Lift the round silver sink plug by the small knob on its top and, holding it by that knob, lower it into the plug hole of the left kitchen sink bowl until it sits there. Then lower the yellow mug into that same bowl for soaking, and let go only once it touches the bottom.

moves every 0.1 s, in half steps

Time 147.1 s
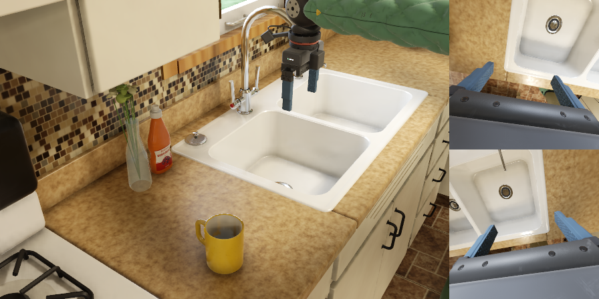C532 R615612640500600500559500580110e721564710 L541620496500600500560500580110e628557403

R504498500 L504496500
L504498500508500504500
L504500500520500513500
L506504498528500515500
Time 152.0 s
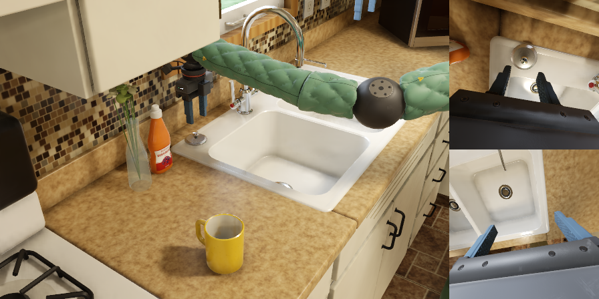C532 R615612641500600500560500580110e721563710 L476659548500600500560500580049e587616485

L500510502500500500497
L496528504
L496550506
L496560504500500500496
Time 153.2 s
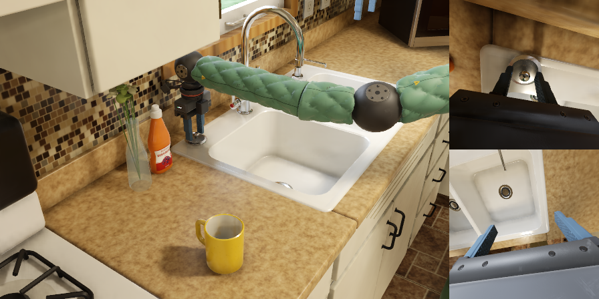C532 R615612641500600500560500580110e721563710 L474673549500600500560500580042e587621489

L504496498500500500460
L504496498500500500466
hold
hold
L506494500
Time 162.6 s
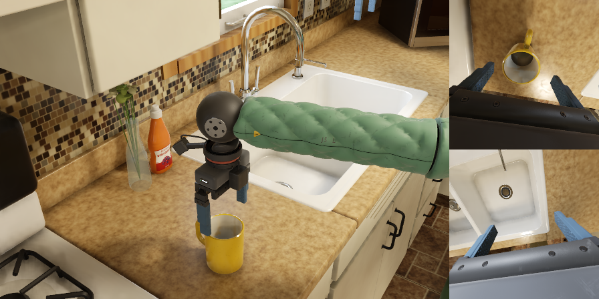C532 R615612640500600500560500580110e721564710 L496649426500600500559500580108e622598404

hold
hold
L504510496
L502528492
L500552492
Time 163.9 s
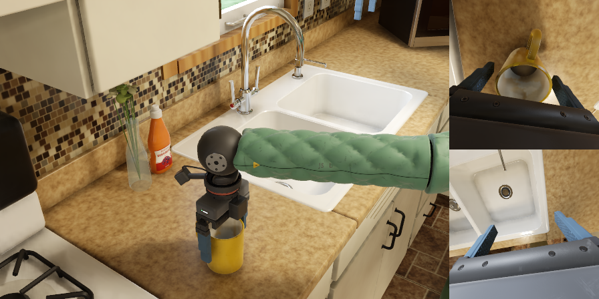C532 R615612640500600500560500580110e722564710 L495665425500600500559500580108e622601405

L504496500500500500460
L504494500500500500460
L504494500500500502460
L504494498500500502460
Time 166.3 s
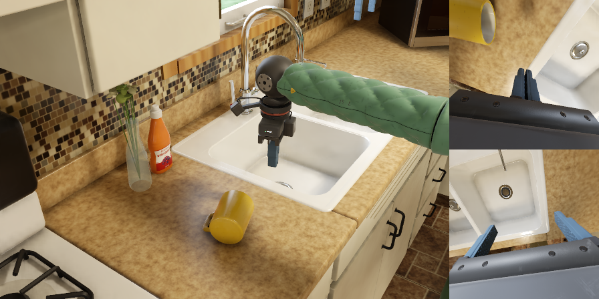C532 R615612640500600500560500580110e721564710 L524651475500600500533500595002e627594399

hold
L500498498490510496509
L496502494482522491517
L492508492478528487500
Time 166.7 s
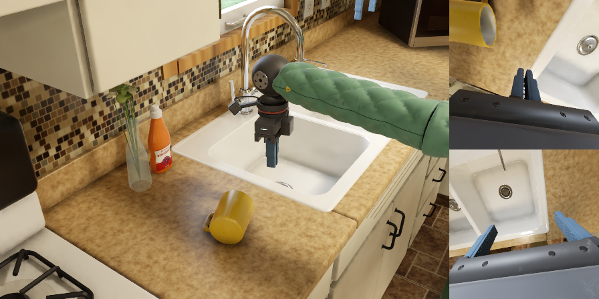C532 R615612641500600500560500580110e721564710 L523652475503600492542506591014e624597402

L490508490476530487521
R504498500 L490504490474530489500
L492502490474530489509
L494502490476528489500
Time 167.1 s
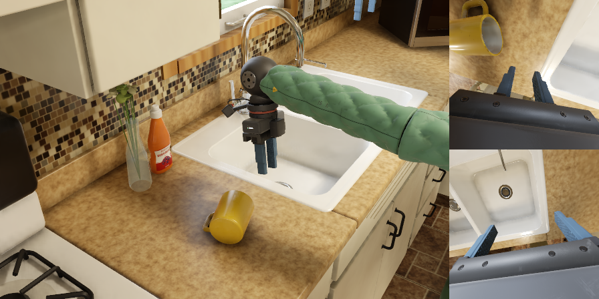C532 R615612640500600500560500580110e721564710 L521654472508596474561516578034e618605409

L492504490476528487508
L490504490476528487500
R502496500 L488504490476530487509
L488502490474530489500e473516539
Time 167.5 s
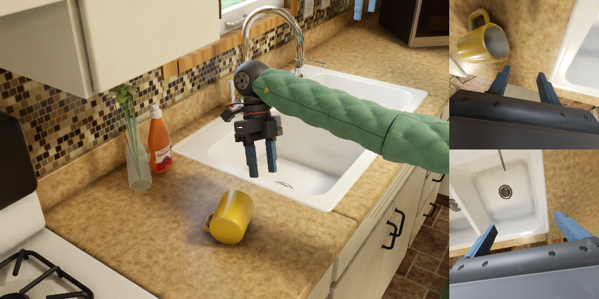C532 R615612641500600500560500580110e721564710 L518655471510590458575521563051e614609415

L488502490476530489508e471500537
L490500490476528489500e471482533
L488500490476530489509e471478533
L488500492476530489500e473486533
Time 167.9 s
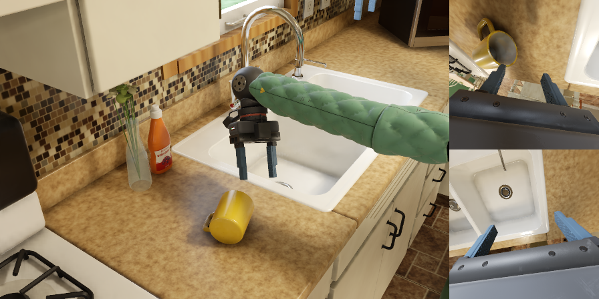C532 R615612641500600500560500580110e721564710 L515657468505580440589523538068e610605419

L488502492476528489508e475494533
L486502492476528487500e477500533
L486502492476530487509e479504531
L486502494476530487500e481508529
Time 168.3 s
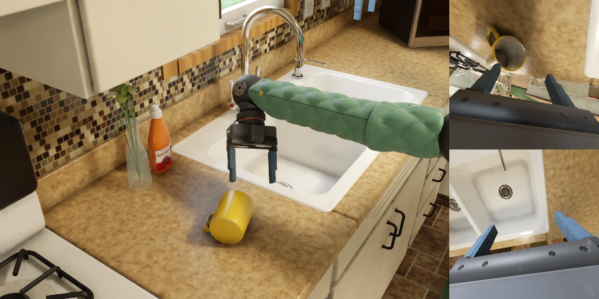C532 R615612640500600500560500580110e721564710 L512658467498568427597519516085e607603422

L486502494476530489508e483506526
L486500494476530489500
L486498494476530489509
L486502494476528487500
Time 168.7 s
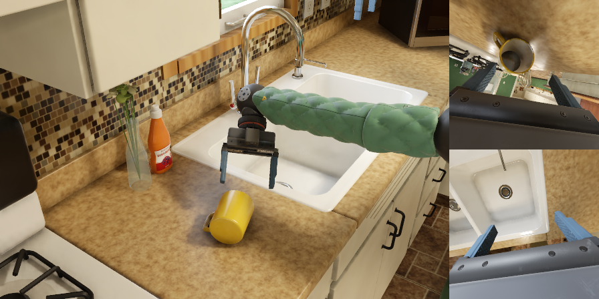C532 R615612641500600500560500580110e721564710 L508659465487556418599511492102e606603424

L484502494476530487508
L484500496476528489500
L488500496478526489500
L494498498486516494500
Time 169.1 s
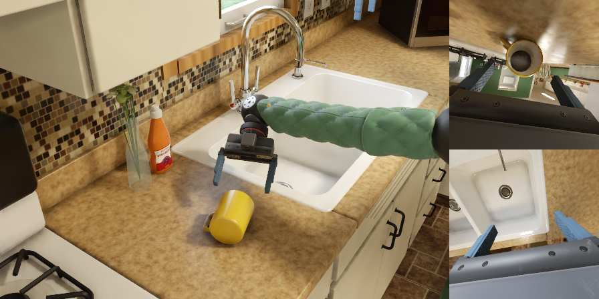C532 R615612641500600500560500580110e721564710 L505660464476545414597501474110e606603424

hold
L502494500
hold
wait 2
L500502492
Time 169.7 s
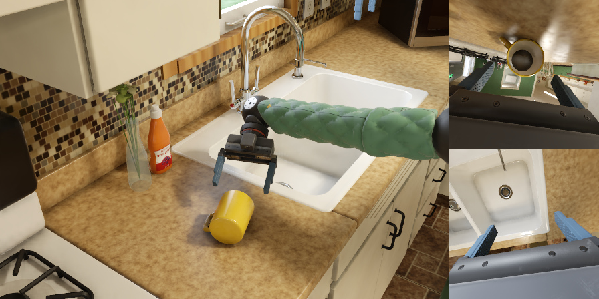C532 R615612641500600500560500580110e721564710 L504660464475543413596500472110e606603424

L497510480502502500500
L493520462
L490526448
L488526448
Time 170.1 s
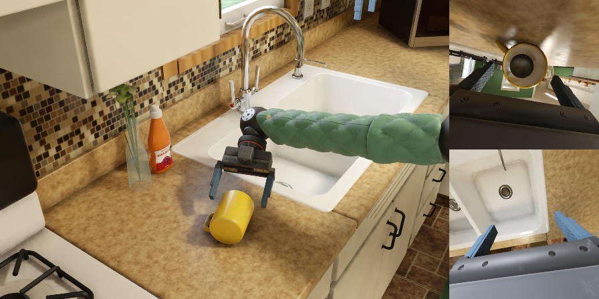C532 R615612640500600500560500580110e721564710 L502665456474544414596500471110e608604422

L489522456
L491514466
L495508476
L500502486
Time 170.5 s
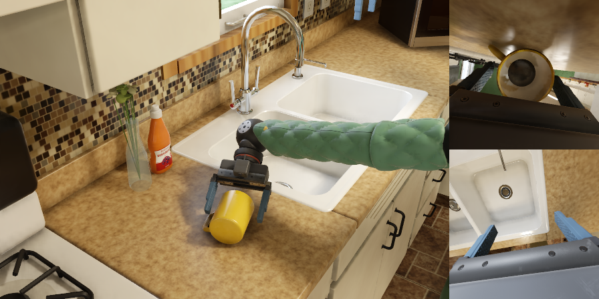C532 R615612641500600500560500580110e721564710 L500669449474544414596500471110e609604420

hold
hold
hold
L502494500500500500460
L502494500500500500460
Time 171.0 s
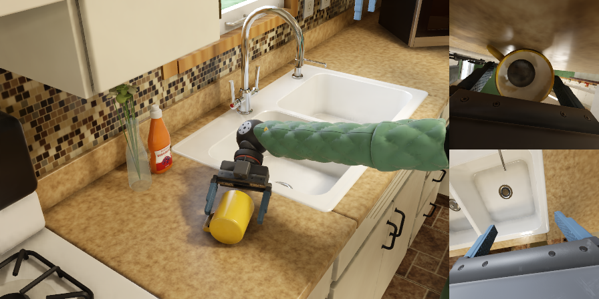C532 R615612640500600500560500580110e721564710 L500669449474544414596500471108e609604420

L502496500500500500460
L502496502500500500460
L504496500500500500460
L504496500500500500490
L504486502500500500490
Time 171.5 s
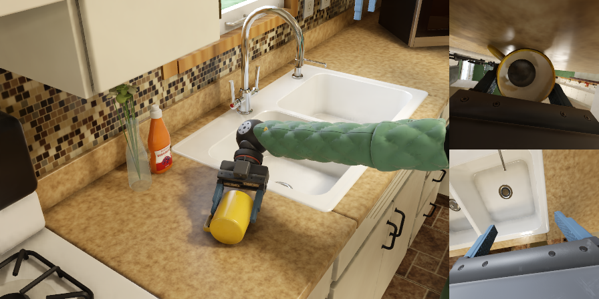C532 R615612641500600500560500580110e721564710 L500669449474544414596500471079e609604420

L504470502500500500490
L510452510506500498500
L521440525514504492500
L531432541524508485500
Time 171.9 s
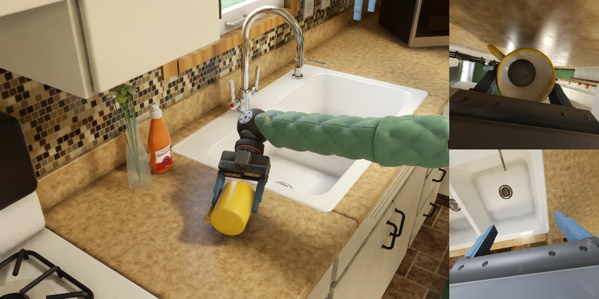C532 R615612640500600500560500580110e722564710 L501662451474549417595498470079e611602417

L535434549531510483500
L538442553533510481500
L540452557531510481500e500484498
L544460561533510479500e498482500
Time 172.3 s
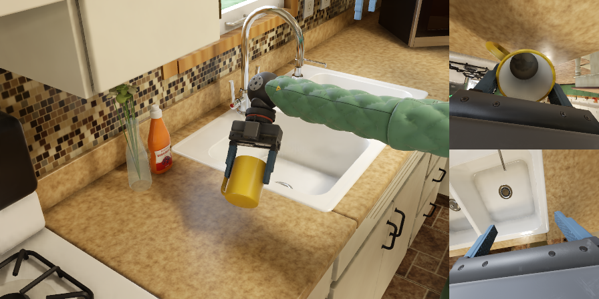C532 R615612641500600500560500580110e722564710 L508652460476567429593494463079e614597412

L546472565533510479500
R504498500 L550482570533510479500
L554490572533510479500
L558496576533510479500
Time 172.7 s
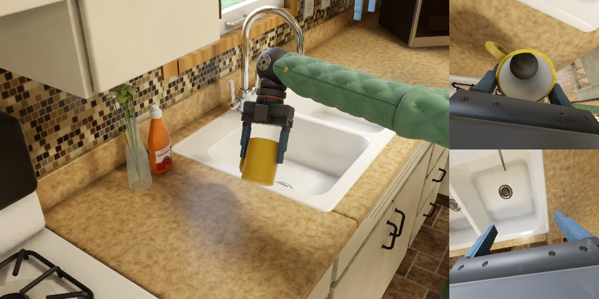C532 R615612640500600500560500580110e721564710 L518648475484586451588490453078e616594410

L558500576533510481500
L558502578533510481500
L556502578533510479500
L558502580533510479500
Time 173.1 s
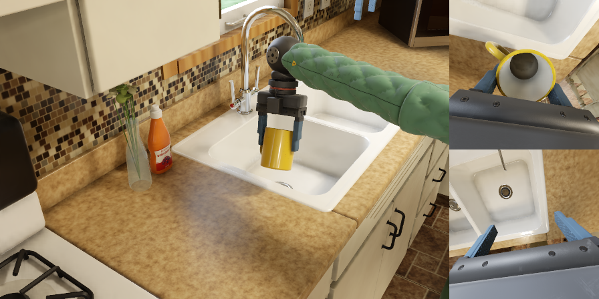C532 R615612641500600500560500580110e721564710 L530649491494596473582489445078e616594409

L558500578533510481500
L560500578535510479500
L560498578535510479500
L558500578535512479500
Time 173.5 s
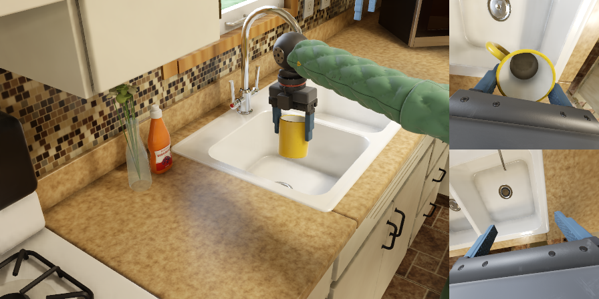C532 R615612641500600500560500580110e721564710 L541649507507600496577492436078e617595409

L556502576533512479500e485506518
L554506574535510479500
L550512568535510479500
L546528557529508483500
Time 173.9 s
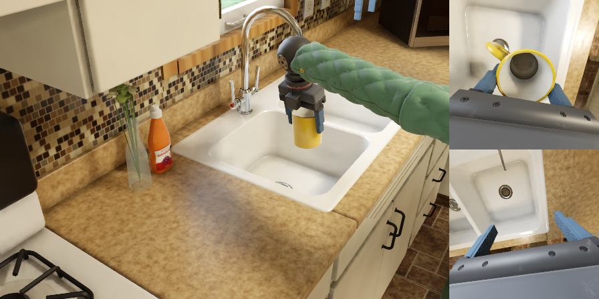C532 R615612641500600500560500580110e721564710 L551652521522596518571497429078e616595410

L543542549520506489500
L535564541512504494500
L527588529504502496500
L521606521
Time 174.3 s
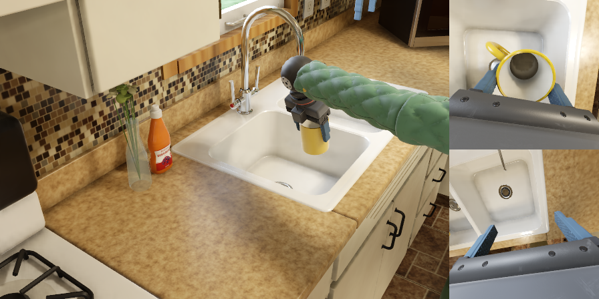C532 R615612641500600500560500580110e721564710 L558665529528592526568500427078e615599411

L516612512
L512608510e481534529
L512604508
L512588506
